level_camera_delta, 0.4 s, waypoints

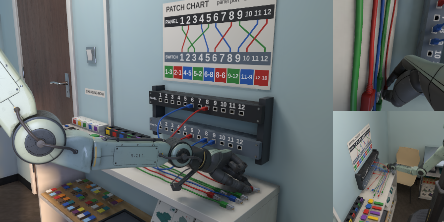R 240 397 802, 81 54 -22, 31 -7 95, 1, tips 18 42 148, 22 70 149, 8 53 76, -14 51 67. Base. Camera 411, 0 20 98, 100 0 0

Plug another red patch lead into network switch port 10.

R479475495498490506499t501504499i500496500m500501499r500500501 B500500500
